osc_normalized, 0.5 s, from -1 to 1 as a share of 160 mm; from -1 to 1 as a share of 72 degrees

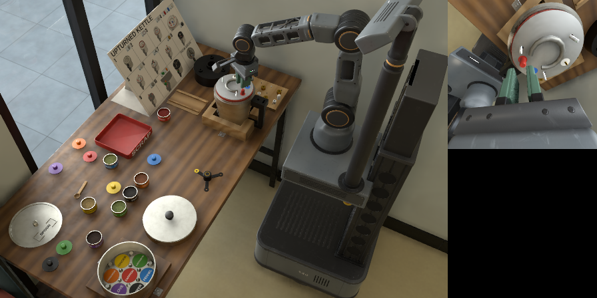R 403 44 239, 0 0 -100, 83 -55 0, 17. Base. Camera -59 1211 1420, 26 -57 -78, -91 -42 0

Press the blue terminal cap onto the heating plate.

[0.047, -0.428, 0.075, 0.001, -0.001, 0.094, 0.47, 0.000, 0.000, 0.000]
